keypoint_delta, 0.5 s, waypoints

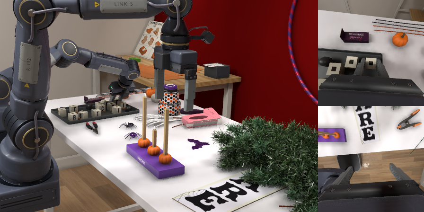R 41 268 997, 0 100 0, 54 0 -84, 110. L -189 543 1985, -36 77 53, 83 0 56, 33. Base. Camera 571, 1 27 96, 100 -3 0

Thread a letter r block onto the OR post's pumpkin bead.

R500500500500500500500500500 L500501500493500495507499504
